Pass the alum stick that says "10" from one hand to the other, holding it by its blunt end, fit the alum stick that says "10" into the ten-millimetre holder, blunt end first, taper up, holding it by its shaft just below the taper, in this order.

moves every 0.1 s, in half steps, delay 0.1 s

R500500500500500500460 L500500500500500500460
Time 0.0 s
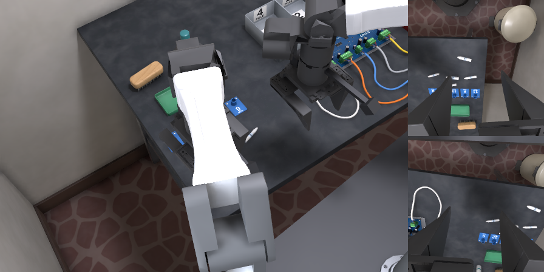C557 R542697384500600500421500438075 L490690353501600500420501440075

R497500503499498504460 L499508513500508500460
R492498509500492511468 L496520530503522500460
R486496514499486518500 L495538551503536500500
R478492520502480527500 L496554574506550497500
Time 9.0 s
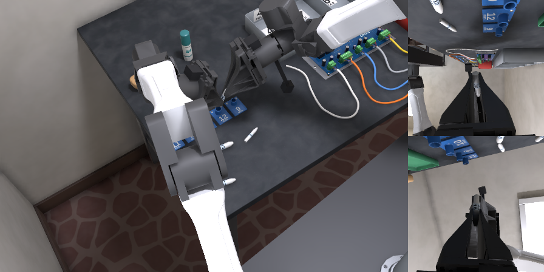C557 R492710412412528462534482408009 L490715412579548537452511587008

hold
hold
hold
L496508496
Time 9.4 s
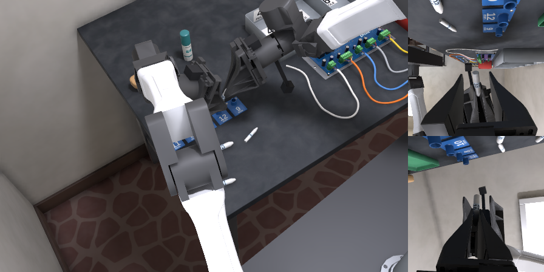C557 R492710412412528463533482407009 L490715412579548537452511587039

R503526497497502494500 L479498488
R500528497498502493500 L459488477498500493510
R493530499504504487500 L429484462497498492500
R483534503511506477500 L404486449498498490529
R475538506521506467500 L397504440497498489500
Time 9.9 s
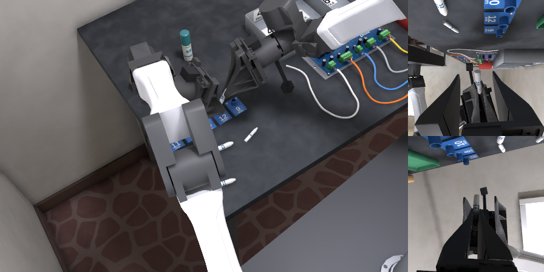C557 R492710413411528463533482407009 L487714410579548537452512587049

R463538509529506461500 L408526431494498489500
R463540512535506456500 L430540432489502492500
R472550512535508450500 L454542441489506495500
R482566510533510443500 L474530461493506499500
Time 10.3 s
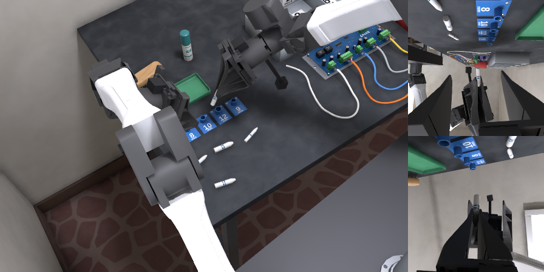C557 R486710413414540468530488405009 L471714402579547540449514585075

R489578509531512439500
R492584509533512437500
R492586509533512437500
R493584510530510443500 L496512493
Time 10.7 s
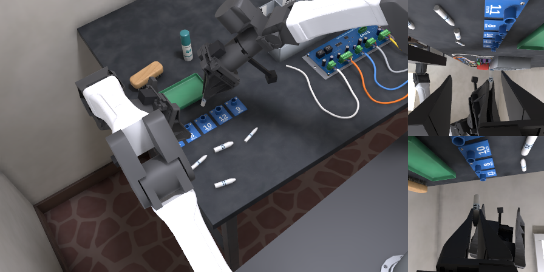C557 R479714414422559478525497403009 L468717398580547538450517585075

R493582510525508451500
R502576510
R506566508511506472500
hold
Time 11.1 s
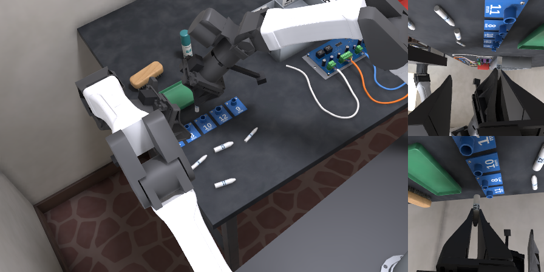C557 R474721415433574488521504402009 L468717398580547537450517585075

R509534503505502486500
hold
R499514499
hold
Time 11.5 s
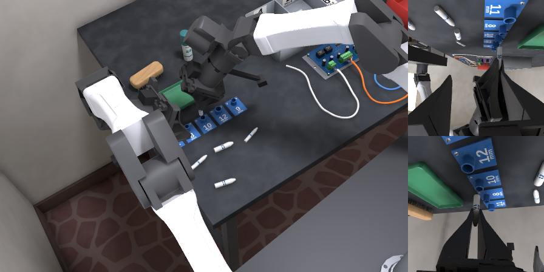C557 R476725416439579491519504402009 L468717398580547537450517585075

hold
R501528496496504493500 L496512496
R504536496491508492500 L494512497
R506542494490510490500
R508544494
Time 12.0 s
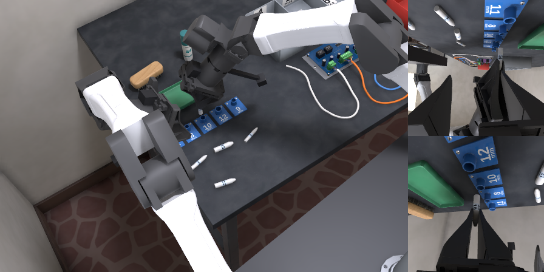C557 R476725416439578492519504402009 L468717398580547537450517585075

R507540496
R507536496494506492500
R506534497 L493512499
R506538497
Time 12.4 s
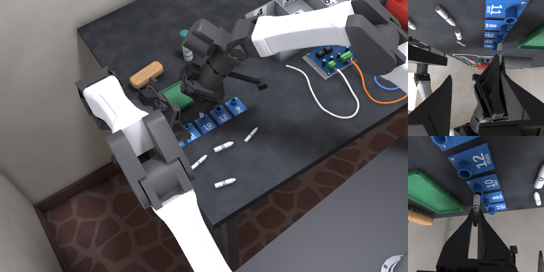C557 R476728416440579491516501401009 L468717398580547537450517585075

R508542497496502490500
R508540497
R508540497
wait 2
R501498501497510497500
R496464504499516504500
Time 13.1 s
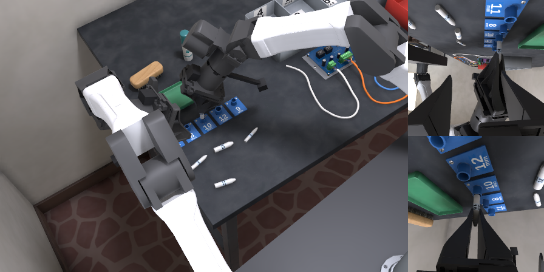C557 R476729416440580491515500401009 L468716398580547537450517585075

R494456506497518506500
R494462506
R499496504499510499500
R506532503498508493500
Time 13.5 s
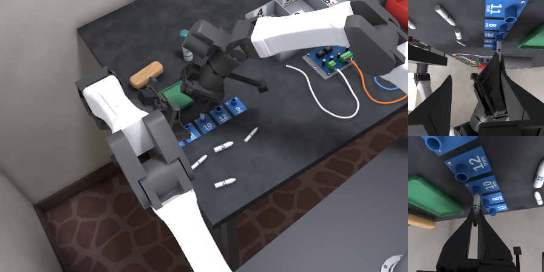C557 R477728416440580493511499401009 L468716398580547537450517585075

R506542503498506490500
R507546501
hold
hold
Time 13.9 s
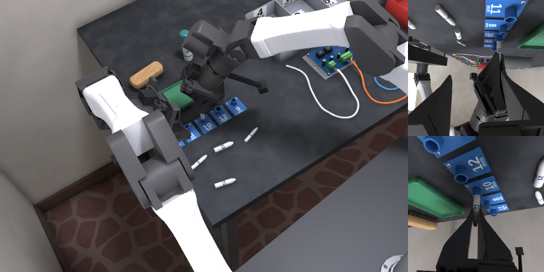C557 R477729416441580493509498400009 L468716398580547537450517585075

R507534501
hold
R504528501500502494500
R500506500506500503500
R496484499512498511500
R497482497514498514500
R500488497516498512500
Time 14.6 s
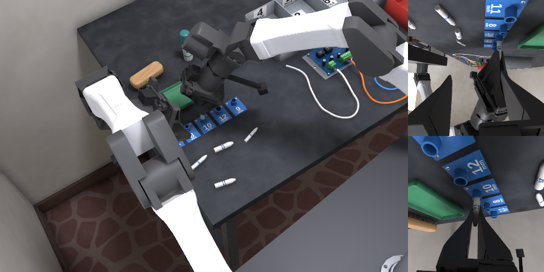C557 R477730416441580493509498400009 L468716398580547537450517585075

R501494496
R506498497511500503500
R511504497507500498500
R518512495504500493500
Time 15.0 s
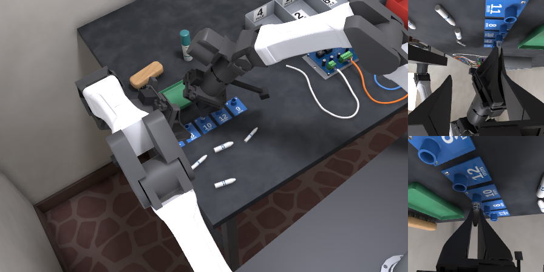C557 R477732415438578496509503400009 L468716398580547537450517585075

R518514495
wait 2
R513506496503498494500
R508502494503498497531
R506500494
hold
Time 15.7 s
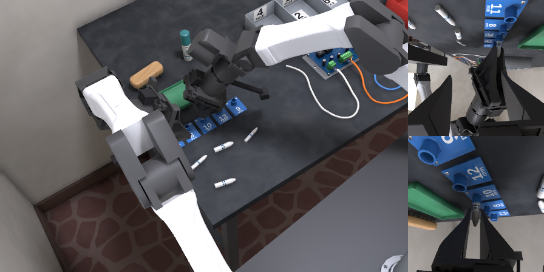C557 R477732415437578497509503400027 L468716398580547537450517585075

hold
R507494496
R516466501500500500500
R526434505499500501500
R540402505
R550372503500498503500
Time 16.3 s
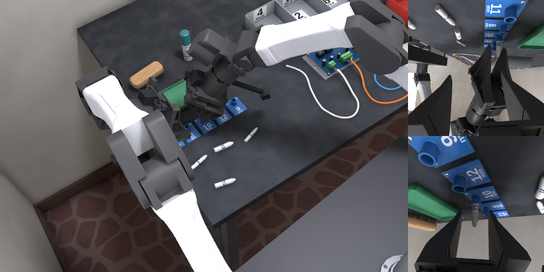C557 R478732416438578497509503400040 L468716398580547537450517585075

R559356499
R571362496
R573394490
R569432486
